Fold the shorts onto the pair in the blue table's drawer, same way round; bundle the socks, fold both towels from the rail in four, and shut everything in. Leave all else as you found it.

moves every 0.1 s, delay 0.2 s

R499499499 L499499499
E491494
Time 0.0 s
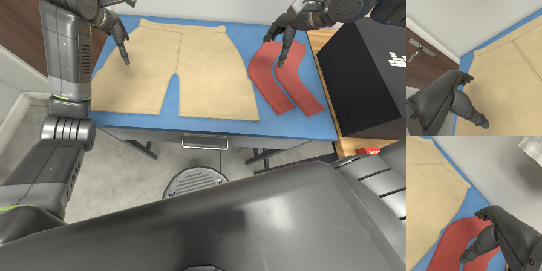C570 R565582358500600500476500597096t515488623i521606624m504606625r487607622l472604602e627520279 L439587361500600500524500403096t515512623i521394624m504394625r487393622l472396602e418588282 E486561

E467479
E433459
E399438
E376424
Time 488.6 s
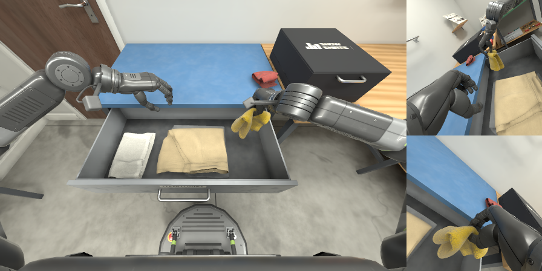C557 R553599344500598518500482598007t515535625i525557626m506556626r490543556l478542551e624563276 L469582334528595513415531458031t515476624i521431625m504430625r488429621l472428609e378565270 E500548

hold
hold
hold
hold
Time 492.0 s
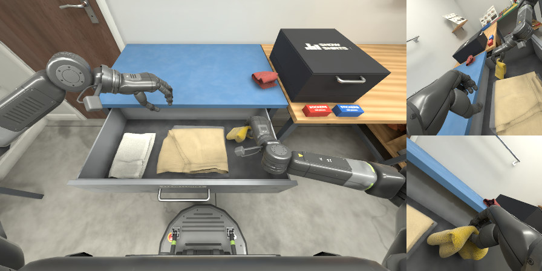C557 R553623339500584554500446584006t515536624i525557626m506557626r490543556l478542551e626580264 L469582334528595513415531458031t515476624i521431625m504430625r488429621l472428609e378565270 E500548

R500506483495500500500
R500506483495500500500
R501507482494500500500
R500506483495500500500
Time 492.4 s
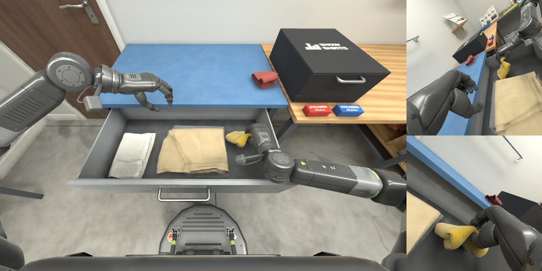C557 R553625331500587549500451587006t515536624i525557626m506557626r490543556l478542551e627580262 L469582334528595513415531458031t515476624i521431625m504430625r488429621l472428609e378565270 E500548

R500503490497500500500
hold
R500499499
hold
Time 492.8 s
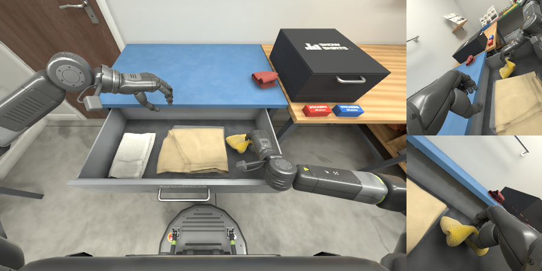C557 R553628325500590543500457590006t515536624i525557626m506557626r490543556l478542551e628580260 L469582334528595513415531458031t515476624i521431625m504430625r488429621l472428609e378565270 E500548

R500499498499500500500
R501502494496501500500
R502505490494503500500e500498503
R502507487492503500500
R501508487491503500500
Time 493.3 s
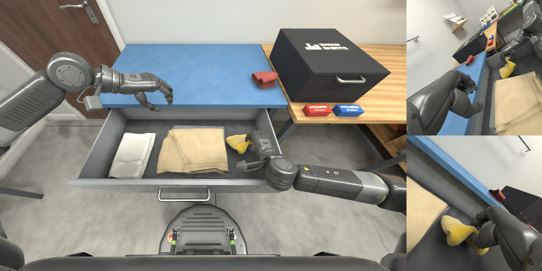C557 R553629324500591540500460591006t515536624i525557626m506557626r490543556l478542551e628580260 L469582334528595513415531458031t515476624i521431625m504430625r488429621l472428609e378565270 E500548

R502508487491503500500
R501508487491503501500
R502508487491503501500
R501509488491503501500
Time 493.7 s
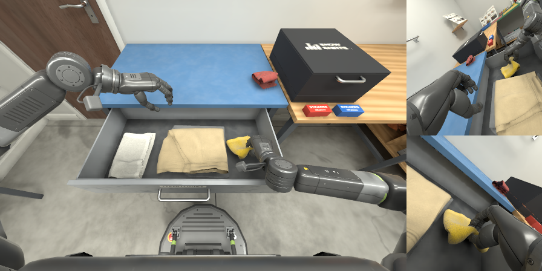C557 R554633318501596529505471596006t514535625i525557626m506557626r490543556l478542551e628580261 L469582334528595513415531458031t515476624i521431625m504430625r488429621l472428609e378565270 E500548

R501510489491502500500
R501511490490502500500
R502510490490503501500
R502509490492502501500
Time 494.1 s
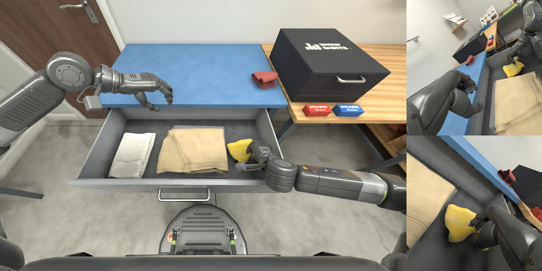C557 R554637313501599516509484598007t514535625i524556626m506556626r490543556l478542551e628581261 L469582334528595513415531458031t515476624i521431625m504430625r488429621l472428609e378565270 E500548

R501506493495501501500
hold
hold
hold
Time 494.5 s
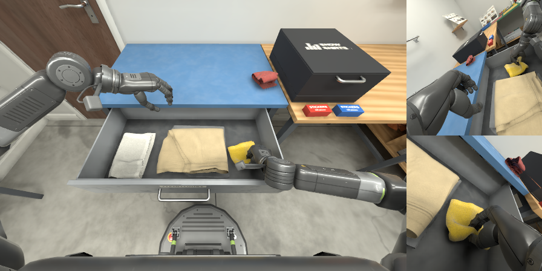C557 R555641309500600504512496599007t514534625i524556626m506556625r490543556l478542551e627581261 L469582334528595513415531458031t515476624i521431625m504430625r488429621l472428609e378565270 E500548

R500499498499500500500t502518494i498492497m500493497r500500501l500499501
R500499497497500500500t502506497i499501499m500501499r500499502l501498502
R500498497496500500500t501494499i499511500m501510500r500499505l501499505
R499498497496500500500t501490500i500513500m500513500r500498505l501499505
R499499497496500501500t500489500i500512500m500513500
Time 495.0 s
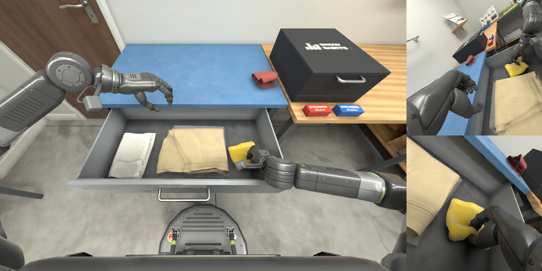C557 R555641308500600502512498599008t514534625i524557625m506557625r490543557l478541552e627581261 L469582334528595513415531458031t515476624i521431625m504430625r488429621l472428609e378565270 E500548

R500499497496500501500i500509500m500506500r500500502
R500499497496500500500t500498500i500503500r500500502l500500502
R500499497496500500500m500499500r500500502
R500499497496500501500t500501500i500499500r500500502l500500502
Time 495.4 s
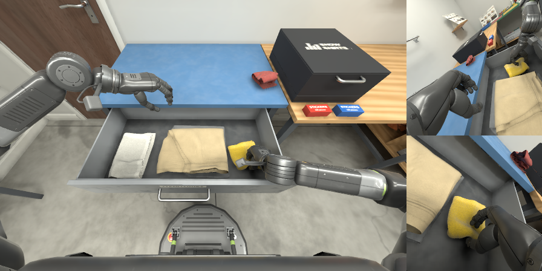C557 R554641307499600497512504599031t515524624i524570625m506570625r490541562l479540556e627580262 L469582334528595513415531458031t515476624i521431625m504430625r488429621l472428609e378565270 E500548

R500499497496500501500i500498500r500500502
R500499496496500500500l500499501
R499498496496500500500t500499500i499500500m500501500r500499501
R499497495495500501500i500501500r500499501e500495504
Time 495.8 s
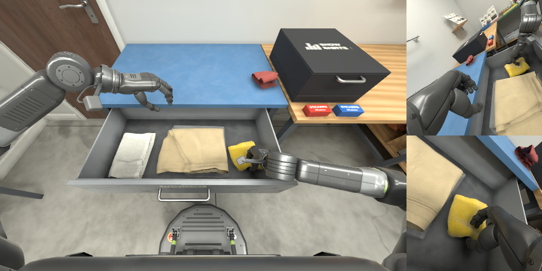C557 R554641306498599490512510599032t515523624i524571625m506570625r490541564l478540559e627579262 L469582334528595513415531458031t515476624i521431625m504430625r488429621l472428609e378565270 E500548

R500495495493500501500i500501500l501500500
R500494494492500501500
R500492494492500501500t500499500i500501500m500502500
R500486495
